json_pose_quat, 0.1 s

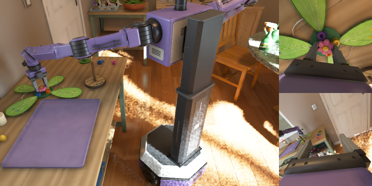R 303 -361 993, 72 69 -7, 64 -71 -29, 94. L 490 664 820, 0 0 -100, 12 -99 0, 49. Base. Camera -678 894 1507, 62 -52 -58, -65 -76 -1
{"right": {"position": [0.303, -0.361, 0.993], "rotation": [0.342, -0.712, -0.168, -0.590], "gripper": 0.094}, "left": {"position": [0.490, 0.664, 0.820], "rotation": [0.001, 0.998, 0.058, 0.002], "gripper": 0.049}, "base": [0.000, 0.000, 0.000]}

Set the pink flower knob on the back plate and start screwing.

{"left": {"position": [0.489, 0.664, 0.817], "rotation": [-0.002, 0.998, 0.058, -0.002], "gripper": 0.073}}
